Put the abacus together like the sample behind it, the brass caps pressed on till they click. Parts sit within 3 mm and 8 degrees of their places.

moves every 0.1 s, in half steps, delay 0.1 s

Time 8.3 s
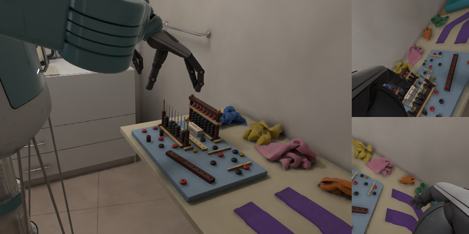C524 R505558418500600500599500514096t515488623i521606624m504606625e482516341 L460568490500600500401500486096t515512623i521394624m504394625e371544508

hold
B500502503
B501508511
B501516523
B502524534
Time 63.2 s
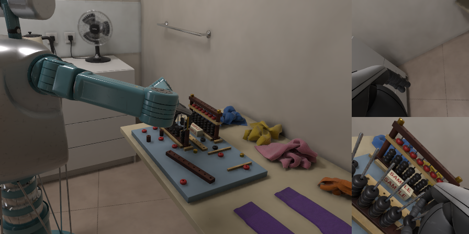C524 R515633506500600500588500548009t518530606i518563608m506545563e496574421 L343646578492599489440486421096t515512623i521394624m504394625e270610530

hold
Rt500503498i501495498
R500498500t500501499i500498499
Rt500499500i500501500
R500496500t500498500i500501500
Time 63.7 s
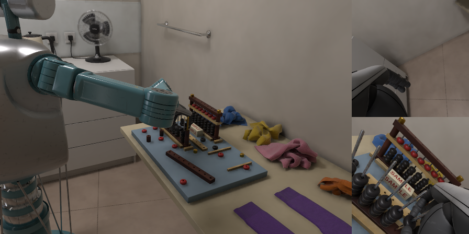C524 R515634506500600500588500548009t518530606i518564608m506545563e496574421 L343646578492599489440486421096t515512623i521394624m504394625e270610530

R500496500t500497501i500502500
R500492500t500497500i500502500
R500478500t499494501i499506499m500500502
R502460499500498500500t499496500m500499506
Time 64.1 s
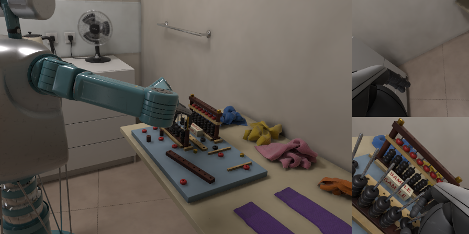C524 R515632506500600500588500548014t518526607i518566608m506545563e496573421 L343646578492599489440486421096t515512623i521394624m504394625e270610530

R506434498500494500500i499504500
R512412496500492500500t500500499m500500506
R526402492500492500500t500500499m500500506
R544408486500490500500
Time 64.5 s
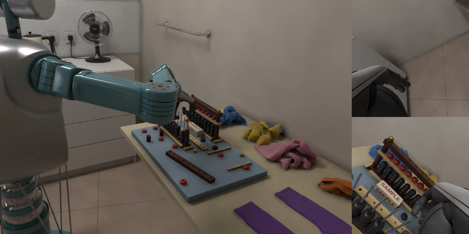C524 R516617505500600501586499552019t517523607i517571608m506544570e496570419 L343646578492599489440486421096t515512623i521394624m504394625e270610530

R570436478500490500500
R588470472500488500500
R596510469500488500500m500500501
R591542473500488500500
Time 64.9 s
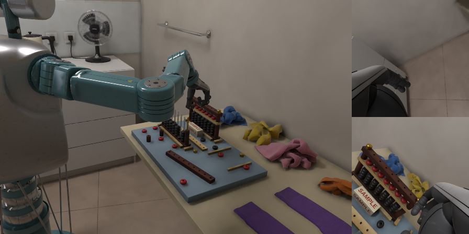C524 R534607500500600500580500559019t517523606i517571608m506544574e494566415 L343646578492599489440486421096t515512623i521394624m504394625e270610530

R576572476500490500500e500506500
R561588482500490500500
R542598487500490497500
R526602492499490498500
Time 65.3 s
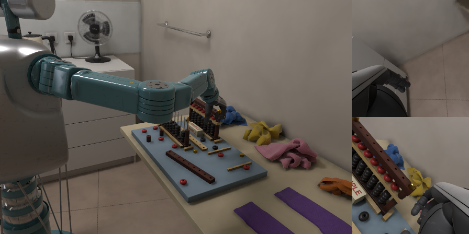C524 R548624496499600500576500565019t517523606i517571608m506544574e495569416 L343646578492599489440486421096t515512623i521394624m504394625e270610530

R514592495500492500500
R505576497502494499500
R502554499
R500534500500498500500
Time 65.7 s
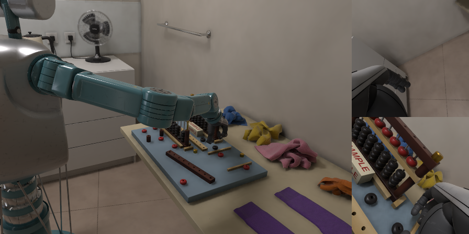C524 R550640495500600500573500569019t517523606i517571608m506544574e495573418 L343646578492599489440486421096t515512623i521394624m504394625e270610530

R500518500
hold
hold
hold
R498510501
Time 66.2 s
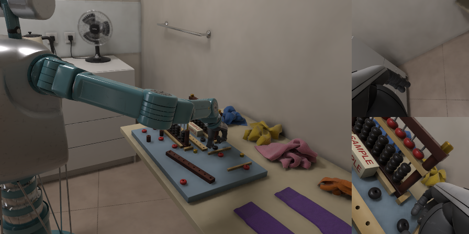C524 R550643495499600500572500569019t517523606i517571608m506544574e495574419 L343646578492599489440486421096t515512623i521394624m504394625e270610530

R498520501
R499524498
R499520498
R500512500
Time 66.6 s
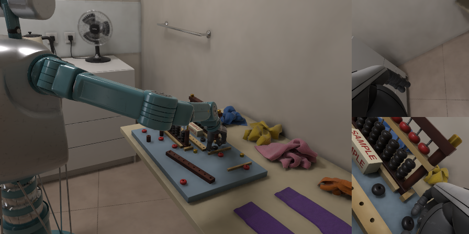C524 R550647495499600500572500569019t517523606i517571608m506544574e495575420 L343646578492599489440486421096t515512623i521394624m504394625e270610530

hold
hold
Rt500503500i501497500
Rt500505500i501495500
hold
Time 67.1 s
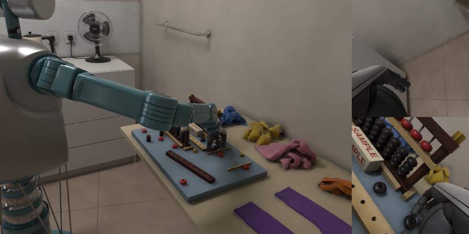C524 R550648495500600500572500569017t517524606i517569608m506544574e495576420 L343646578492599489440486421096t515512623i521394624m504394625e270610530

Ri500495500
Rt500502500i500495500
hold
Rt500498500i500499500
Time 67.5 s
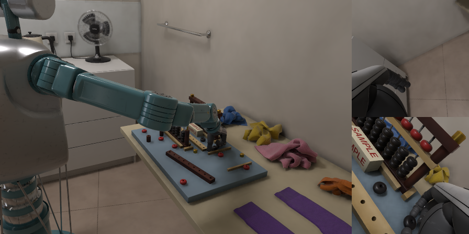C524 R550648495500600500572500569010t517528606i518564608m506544574e495576420 L343646578492599489440486421096t515512623i521394624m504394625e270610530

Rt500500499i500498499m500500499
Rt500503498i501496498m500500497
Rt500505498
R500498500m500500497
R500484500t501505499i501494498m500500497
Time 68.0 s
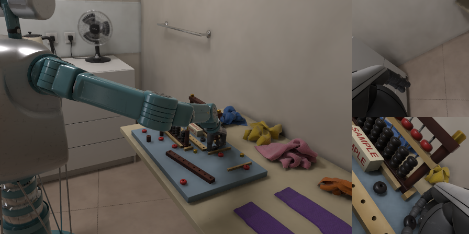C524 R550648495499600500572500569009t517529605i518563607m506544571e495576420 L343646578492599489440486421096t515512623i521394624m504394625e270610530

R500466500500502500500m500500497
R498440501500506500500m500500497
R494418502500510500500m500500497
R488406504500512500500
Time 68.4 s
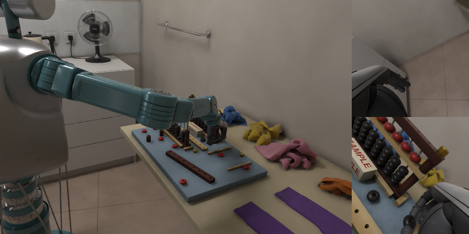C524 R549639495500600500574500567008t518530606i518563608m507544568e495574418 L343646578492599489440486421096t515512623i521394624m504394625e270610530

R482402505500512500500m500500497
R468406510500512500500
R454414515500514500500t499504498m500500497
R433438523498514501500
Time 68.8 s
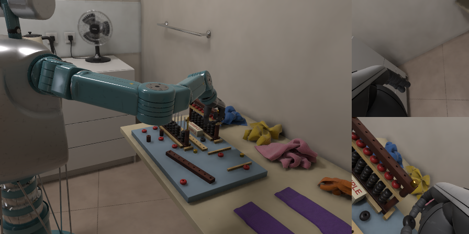C524 R544618497500600501580499560008t518530606i518563608m507544565e494569415 L343646578492599489440486421096t515512623i521394624m504394625e270610530

R416464527498514501500e502488503
R410490529500512500500m500501499
R412504528500510500500
R422510525498508501500
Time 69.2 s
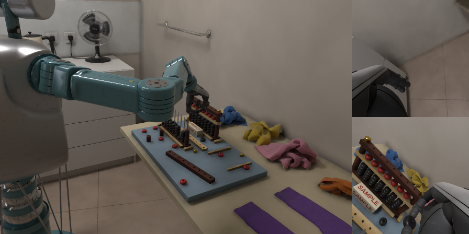C524 R527612502501600501585499552008t517530606i518563608m507544563e495567415 L343646578492599489440486421096t515512623i521394624m504394625e270610530

R439508521498508501500
R459510514
R477510506
R491508501501500502500
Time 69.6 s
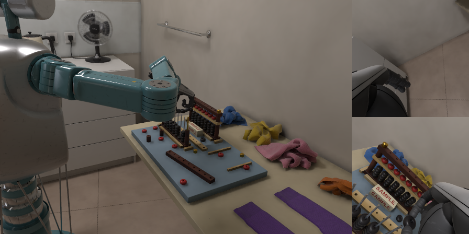C524 R515614506500600500588500548008t517530606i518563608m507545563e496568420 L343646578492599489440486421096t515512623i521394624m504394625e270610530

hold
R500500500
hold
hold
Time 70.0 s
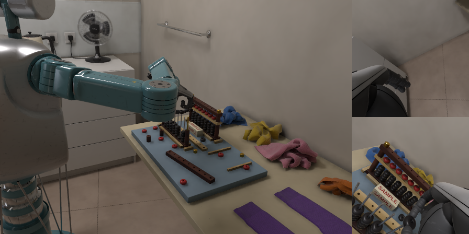C524 R514615506500600500588500548008t517530606i518563608m507545563e496569420 L343646578492599489440486421096t515512623i521394624m504394625e270610530

R501506502
R501512502
R500518500
R502526499
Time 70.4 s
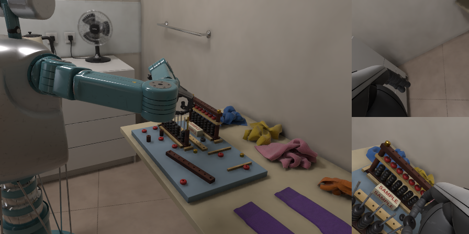C524 R515617506500600501588500548008t517530606i518563608m507545563e496569420 L343646578492599489440486421096t515512623i521394624m504394625e270610530

R502542499
R500556500
R500562500
R500556500
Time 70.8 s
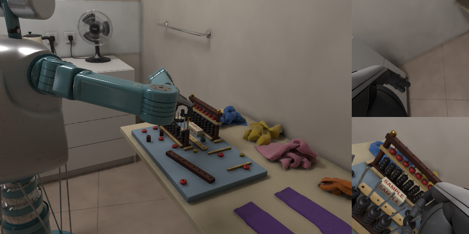C524 R515627506500600500588500548009t517530606i518563608m507545563e496572420 L343646578492599489440486421096t515512623i521394624m504394625e270610530

R500540500
R500526500
R500514500
hold
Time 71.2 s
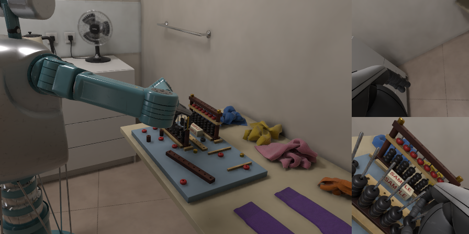C524 R515634506500600500588500548009t517530606i518563608m507545563e496574421 L343646578492599489440486421096t515512623i521394624m504394625e270610530

hold
hold
R500498500t500502499i500497499
Rt499500500i500499500
R500498500t500499500i500501500
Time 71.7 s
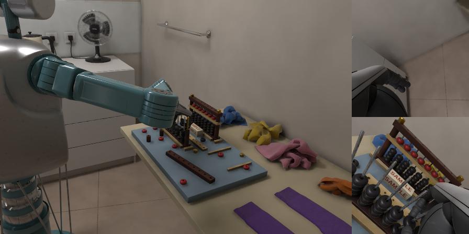C524 R515634506500600501588500548009t517530606i518563608m507545563e496574421 L343646578492599489440486421096t515512623i521394624m504394625e270610530

R500498500t500498500i500501499
R500494500t500497500i500502499
R500490500t500496501i500503500
R500480500t499493499i499508500m500499504
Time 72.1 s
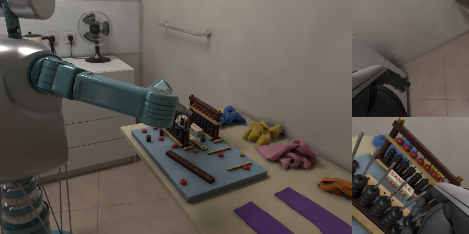C524 R515633506500600501588500548012t517528607i518565608m507545563e496574421 L343646578492599489440486421096t515512623i521394624m504394625e270610530

R500464500t499495500i499506500m500499506
R500438500e502476499
R500418503500504500500t500499500m500500506
R498424521500516500500m500500506
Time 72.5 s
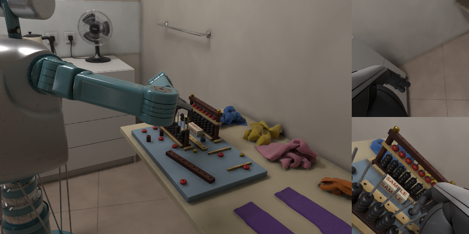C524 R515625506500600501588500548021t517522607i517572608m507544568e496571420 L343646578492599489440486421096t515512623i521394624m504394625e270610530

R492446540498528501500
R490470556498534501500
R490484559500536500500
R490492556499536498500
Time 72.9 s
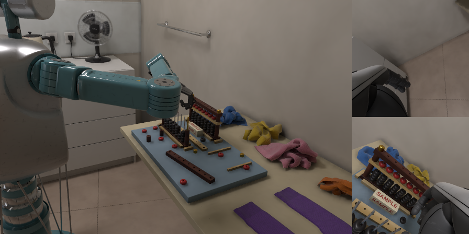C524 R513613515499600500596501529021t517521606i517572608m507544574e499571437 L343646578492599489440486421096t515512623i521394624m504394625e270610530

R490496556499536498500m500500501
R490498556500536500500
R489498554500536500500e489500589
R490498551500536500500e486488584
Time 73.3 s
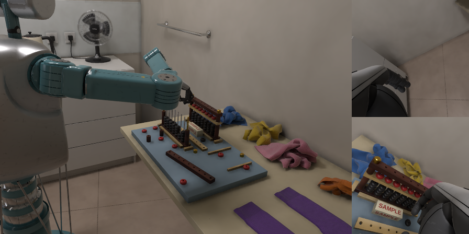C524 R511612526499600500600501502021t517521606i517572608m507544574e498572456 L343646578492599489440486421096t515512623i521394624m504394625e270610530

R491500553500536500500e482480582
R489502554500536500500e476482583
R489506554499536498500e470480582
R489512557500536497500e464478581
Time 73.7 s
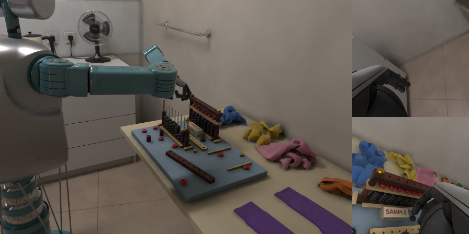C524 R509612536499600500598501479021t517521606i517572608m507544574e495569469 L343646578492599489440486421096t515512623i521394624m504394625e270610530

R489522554502534499500e459480580
R492542545500532500500e458496569
R495562531500528500500e462520554
R499584516500518500500e473540531
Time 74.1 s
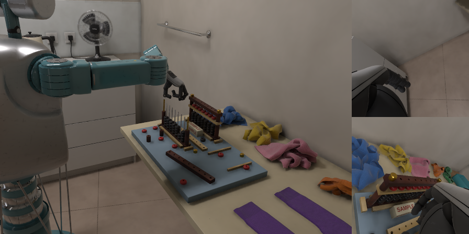C524 R507617547500600500589500455021t517521606i517572608m507544574e486566486 L343646578492599489440486421096t515512623i521394624m504394625e270610530

R501594504e483548514
R500588500e487544506
R500572500
R500550500
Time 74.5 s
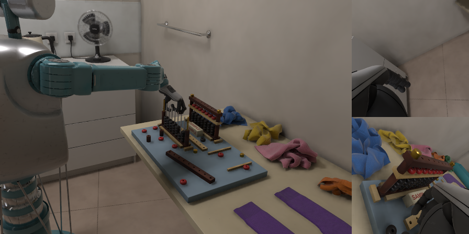C524 R507637549500600500585500448021t517521606i517572608m507544574e481576491 L343646578492599489440486421096t515512623i521394624m504394625e270610530

R499532498
R500516500
hold
hold
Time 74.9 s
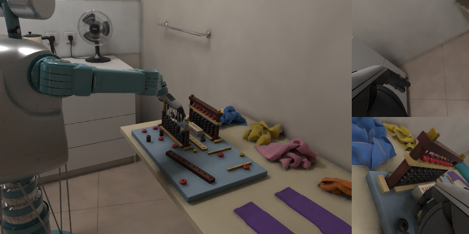C524 R507643549500600500585500448021t517521606i517572608m507544574e480579492 L343646578492599489440486421096t515512623i521394624m504394625e270610530

hold
R502510499t501506500i501494500
R503520500t501511500i501490500
R501524502t500502499i500498499m500500499
R501518502t499498500i500499500m499500500
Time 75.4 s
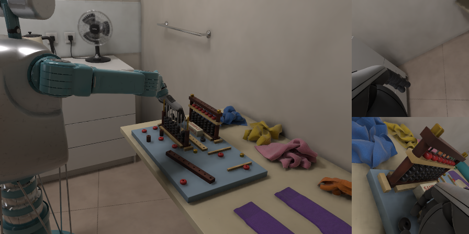C524 R507646549500600500585500448011t518528607i517565608m507544574e479581492 L343646578492599489440486421096t515512623i521394624m504394625e270610530

R500512500t500499500i501497500
Ri500496500
Rt501504500i501495500
Rt500505500i500497500m501500500
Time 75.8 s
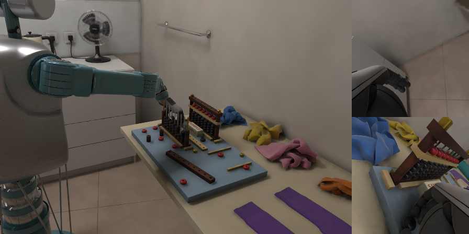C524 R507648549500600500585500448012t517527606i518564608m506544574e479581492 L343646578492599489440486421096t515512623i521394624m504394625e270610530

Rt500501500i500499500
R498498501t500502499i500497499m500500498
R498484501t501504498i501495498m500500497
R500464500i501495497m500500497
